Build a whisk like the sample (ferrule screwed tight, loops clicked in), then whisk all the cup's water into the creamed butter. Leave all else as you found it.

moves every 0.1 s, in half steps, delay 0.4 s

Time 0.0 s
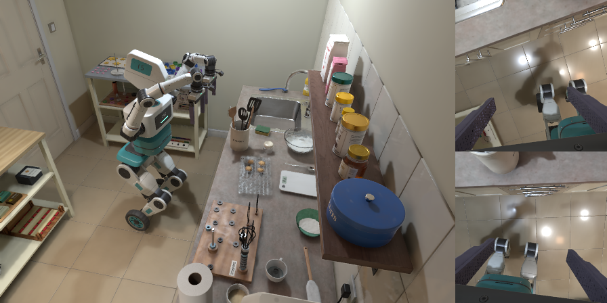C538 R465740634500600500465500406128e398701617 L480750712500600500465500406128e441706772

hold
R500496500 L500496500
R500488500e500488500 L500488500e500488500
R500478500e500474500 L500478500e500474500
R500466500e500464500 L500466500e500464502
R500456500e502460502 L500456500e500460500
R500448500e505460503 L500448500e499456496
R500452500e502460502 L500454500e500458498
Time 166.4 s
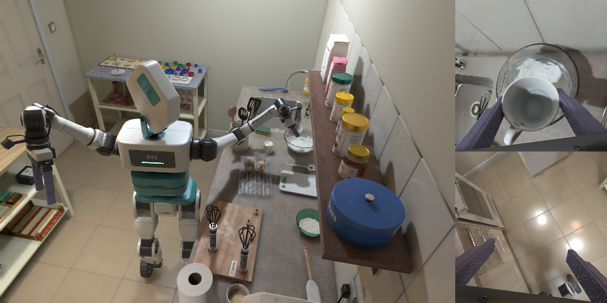C538 R351699430499594466432525569128e318669512 L615757639549580535518530406087e523748600

hold
hold
hold
L497504510512500509500e508498497
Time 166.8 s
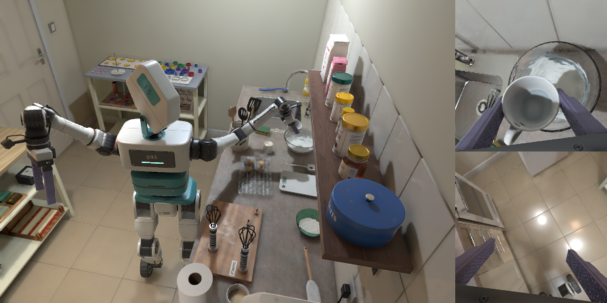C538 R351699431499594466432525569128e318669512 L615758646549579537521531407087e525747599

L496510518522500519500e514496492
L498510514526500521500e516498491
L499510506526500521500e513500490
L498510501526500521500e513500490
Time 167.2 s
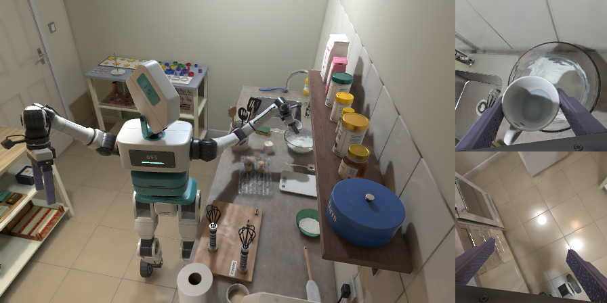C538 R351699431499594466432525569128e318669512 L615758646548579538521532408087e525748599

L499508498524500519500e513500490
L500506497523500520500e516500488
L502502499524500522500e521502482
L502500499526500521500e522506479
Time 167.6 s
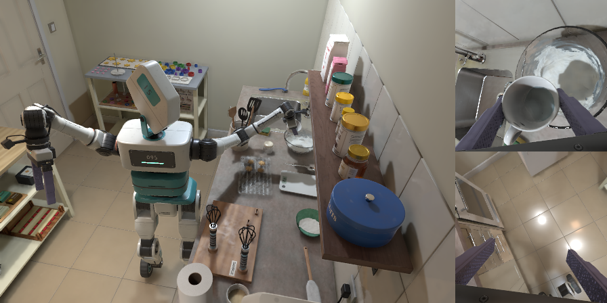C538 R351699431499594466431525569128e318669512 L615760649536577553514552416087e528747597

L502502496526500521500e520510477
L502502496524500519500e520512477
L502500496524500519500e521514474
L504496495524500522500e524508472
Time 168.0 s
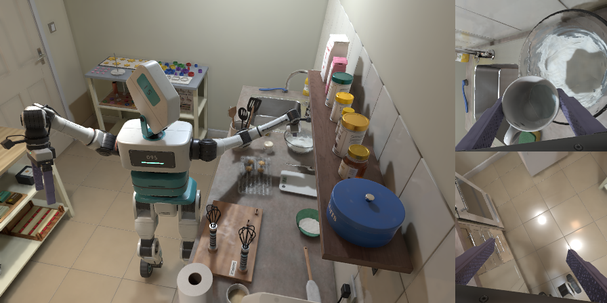C538 R351699431499594466431525569128e318669512 L615761648524570567504568427087e532747594

L504490495524500522500e521506474
L505488494526500521500e519506476
L505488494526500521500e518508474
L505490494524500519500e518508474
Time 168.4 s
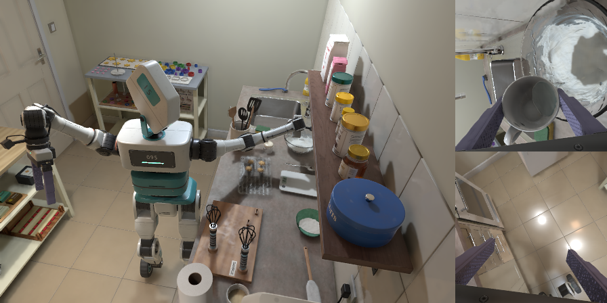C538 R351699431499594466432525569128e318669512 L616762648513559580493581441087e536750589

L504490492524500519500e516508475
L504492492524500522500e515510474
L507490492524500522500e516510471
L508490491526500521500e512508473
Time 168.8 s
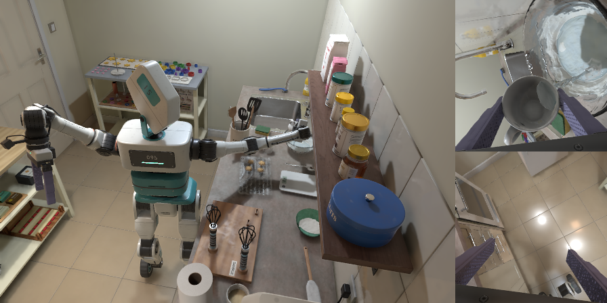C538 R351699431499594466432525569128e318669512 L617760646505544590479588458087e541751583

L507492490523500518500e510508477
L504496495514500512500e505506486
hold
hold
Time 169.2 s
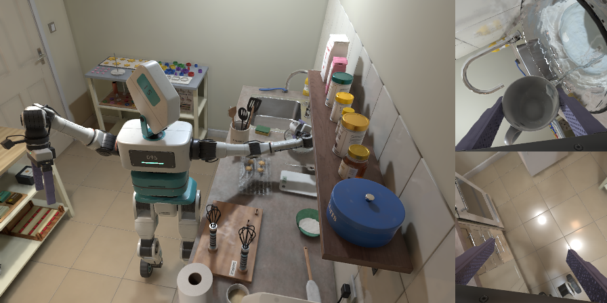C538 R351699430499594466432525569128e318669512 L618758645499527596464590474087e544753577

hold
hold
hold
hold
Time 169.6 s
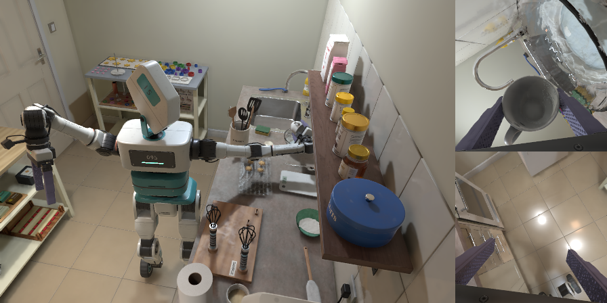C538 R351699431499594466432525569128e318669512 L619757644497518598458589483087e546754574

L496504505486500488500
L493510510470500473500
L488514514456500461500
L486518515446500455500
